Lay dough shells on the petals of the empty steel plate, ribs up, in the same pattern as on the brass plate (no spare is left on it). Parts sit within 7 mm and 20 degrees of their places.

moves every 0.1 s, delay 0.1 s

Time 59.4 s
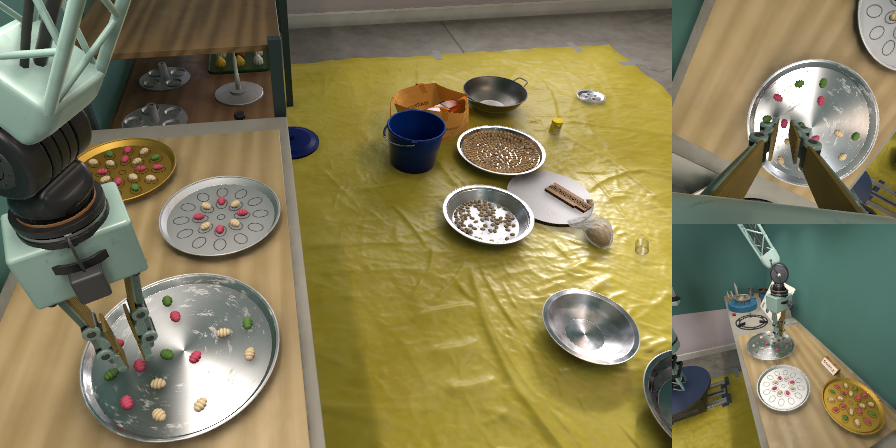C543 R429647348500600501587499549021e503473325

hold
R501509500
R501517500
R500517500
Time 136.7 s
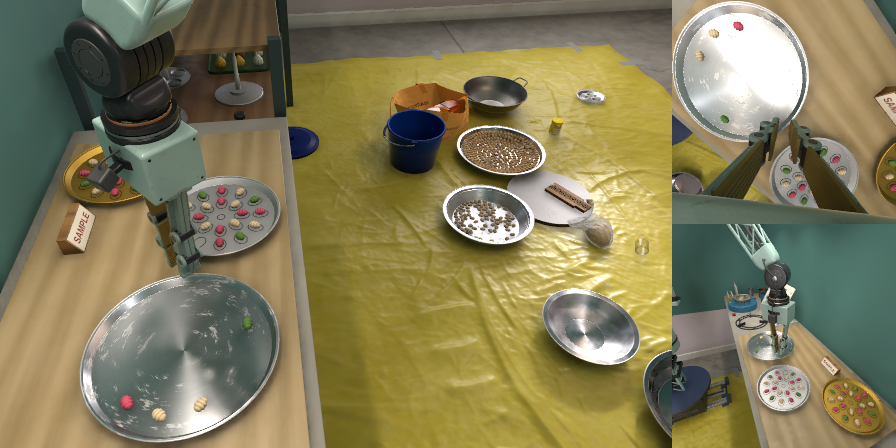C543 R440643384498600502426498567021e512473348

R515500449498492498500
R515500449498492499500
R514500449499492499500
R514501449499493499500
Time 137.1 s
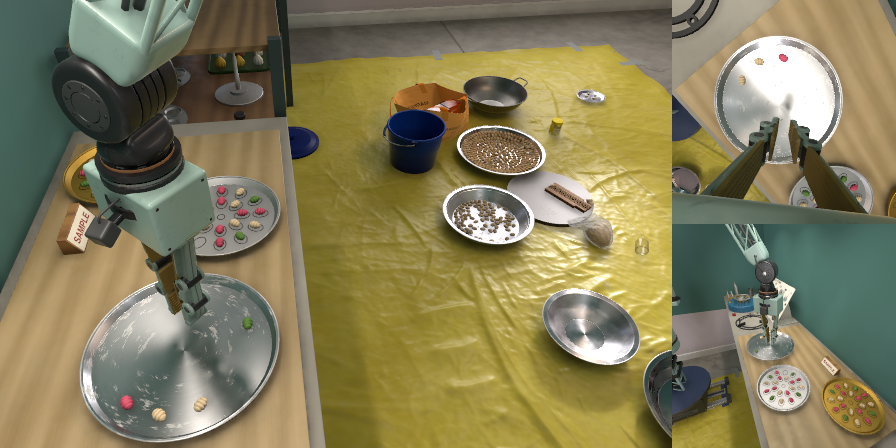C543 R446643361499600501419498559021e513465335

R514502450498493498500
R514505454498493498500
R512508459498494499500
R508509469498495499500
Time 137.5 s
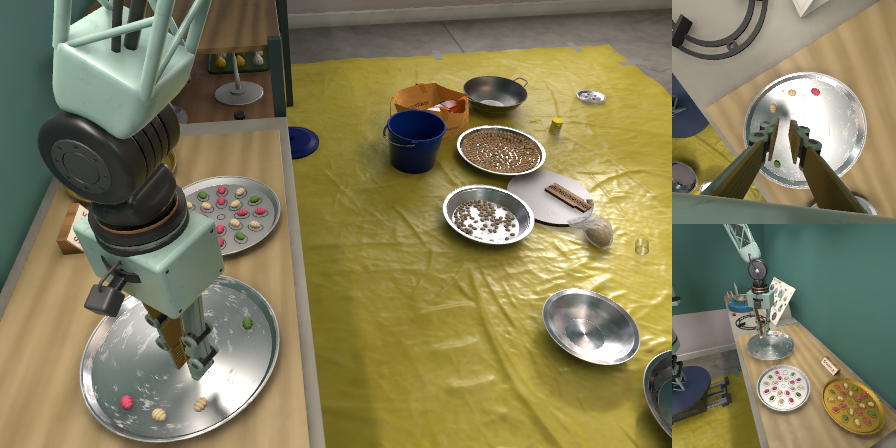C543 R453645338499600501413499549021e512460320

R505508481
R502505492499499499500
R501502498
hold
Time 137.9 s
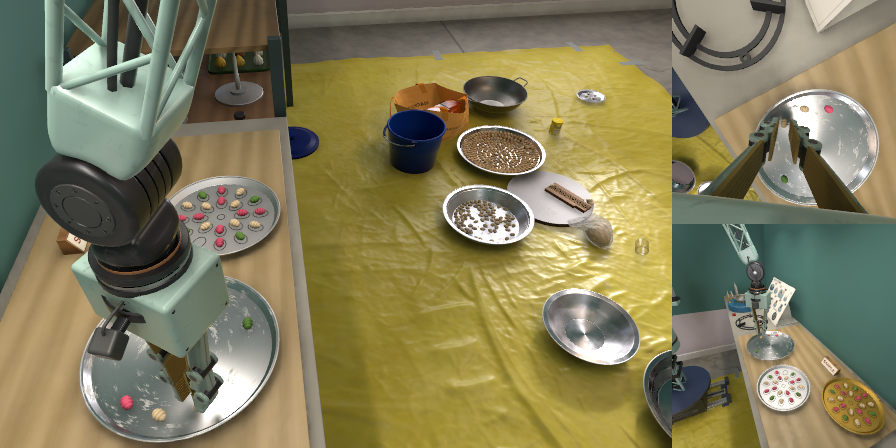C543 R454647333500600501411499546021e511460317

R500501501499500500500
hold
R500500500
R500501500
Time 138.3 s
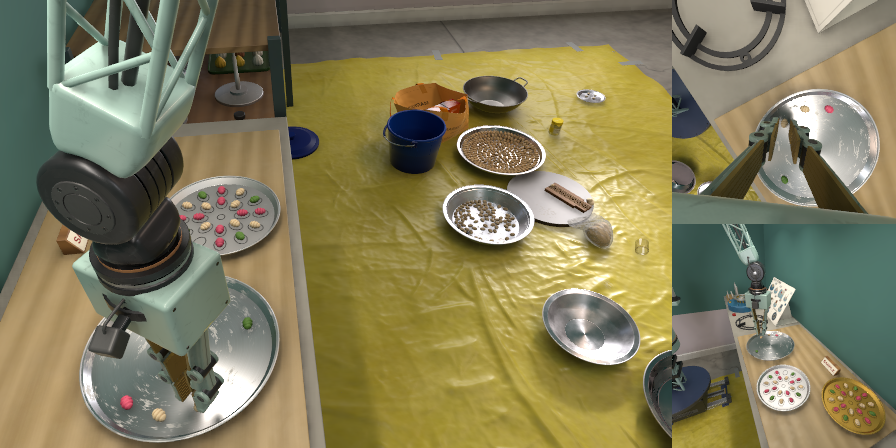C543 R454647333500600500411500546021e511460318

R500508500500501500500
R500515500500502500500
R500516500
R500510500
